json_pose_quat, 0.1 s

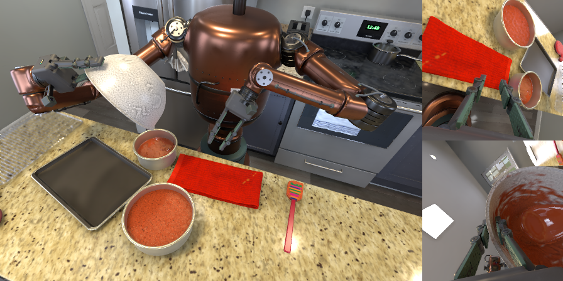R 563 -253 418, -7 95 30, -37 25 -89, 18. L 447 54 136, 44 -36 -83, 2 -91 41, 37. Camera 1029 175 712, -70 -18 -70, -28 96 4
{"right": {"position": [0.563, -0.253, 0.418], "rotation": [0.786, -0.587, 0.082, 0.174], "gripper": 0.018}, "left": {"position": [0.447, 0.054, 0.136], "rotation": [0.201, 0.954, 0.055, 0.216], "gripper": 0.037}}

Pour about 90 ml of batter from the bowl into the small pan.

{"right": {"position": [0.580, -0.268, 0.405], "rotation": [0.805, -0.546, 0.112, 0.204], "gripper": 0.000}}
